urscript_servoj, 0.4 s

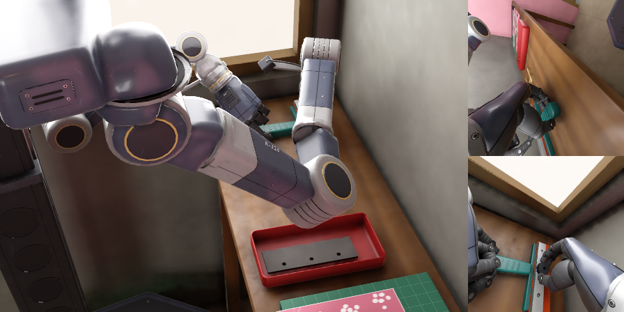R joints 9 53 -68 76 50 -62 -3, 506 94 851, -1 -1 -100, 51 86 -1, 21, tips 14 29 124, 24 64 125, 6 66 125, -10 40 62, -21 39 57. L joints -9 -11 10 117 39 -76 -111, 399 114 822, 64 2 -76, 10 99 11, 26, tips 15 -25 124, 24 -66 125, 6 -66 125, -10 -43 56, -22 -42 51. Torso joints 571. Base. Camera -40 -807 1638, 28 70 -66, 92 -40 -3
servoj([0.1508, 0.9257, -1.1874, 1.3241, 0.8739, -1.0815, -0.0537]) # right
rq_move(199) # right
set_thumb([0.014, 0.029, 0.124]) # right
set_index([0.024, 0.064, 0.125]) # right
set_middle([0.006, 0.066, 0.125]) # right
set_ring([-0.010, 0.040, 0.062]) # right
set_little([-0.021, 0.039, 0.057]) # right
servoj([-0.1543, -0.1943, 0.1742, 2.0429, 0.6774, -1.3197, -1.9432]) # left
rq_move(185) # left
set_thumb([0.015, -0.025, 0.124]) # left
set_index([0.024, -0.066, 0.125]) # left
set_middle([0.006, -0.066, 0.125]) # left
set_ring([-0.010, -0.043, 0.056]) # left
set_little([-0.022, -0.042, 0.051]) # left
set_torso([0.571])
set_base([0.000, 0.000, 0.0000])

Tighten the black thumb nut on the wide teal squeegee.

servoj([-0.0117, 0.8594, -1.1579, 1.3995, 0.2862, -1.3525, 0.8907]) # right
rq_move(238) # right
set_thumb([0.018, 0.056, 0.115]) # right
set_index([0.022, 0.052, 0.121]) # right
set_middle([0.006, 0.053, 0.120]) # right
set_ring([-0.010, 0.041, 0.058]) # right
set_little([-0.021, 0.039, 0.054]) # right
servoj([-0.1553, -0.1961, 0.1729, 2.0416, 0.6736, -1.3162, -1.9436]) # left
rq_move(223) # left
set_thumb([0.017, -0.059, 0.111]) # left
set_index([0.021, -0.048, 0.118]) # left
set_middle([0.005, -0.050, 0.118]) # left
set_little([-0.021, -0.041, 0.051]) # left
set_torso([0.572])
set_base([0.000, 0.000, -0.0001])
